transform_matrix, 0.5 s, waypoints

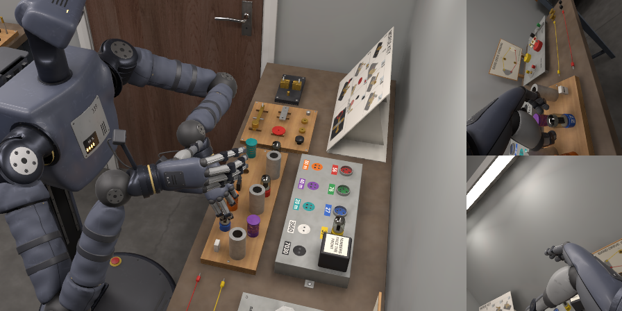R 498 -91 385, 33 93 -14, 92 -28 29, 96, tips 15 -12 123, 21 106 124, 4 106 125, -13 107 122, -28 104 102. L 455 41 54, 30 21 -93, -57 82 0, 41, tips 15 -19 125, 24 -75 126, 6 -74 125, -10 -41 66, -21 -39 60. Base. Camera 790 -816 1072, -25 70 -67, 94 34 0
right matrix: -0.229 0.916 0.329 0.498 0.223 -0.279 0.934 -0.091 0.948 0.287 -0.140 0.385; gripper: 0.096; thumb: 0.015 -0.012 0.123; index: 0.021 0.106 0.124; middle: 0.004 0.106 0.125; ring: -0.013 0.107 0.122; little: -0.028 0.104 0.102
left matrix: -0.762 -0.574 0.300 0.455 -0.533 0.819 0.214 0.041 -0.368 0.003 -0.930 0.054; gripper: 0.041; thumb: 0.015 -0.019 0.125; index: 0.024 -0.075 0.126; middle: 0.006 -0.074 0.125; ring: -0.010 -0.041 0.066; little: -0.021 -0.039 0.060
base: 0.000 0.000 0.000

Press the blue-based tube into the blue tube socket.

right matrix: -0.229 0.916 0.329 0.498 0.223 -0.279 0.934 -0.091 0.948 0.287 -0.140 0.386
left matrix: -0.762 -0.574 0.301 0.455 -0.533 0.819 0.213 0.041 -0.369 0.002 -0.930 0.018; gripper: 0.011; thumb: 0.015 -0.029 0.125; index: 0.024 -0.063 0.126; middle: 0.006 -0.065 0.125
base: 0.000 0.000 -0.001
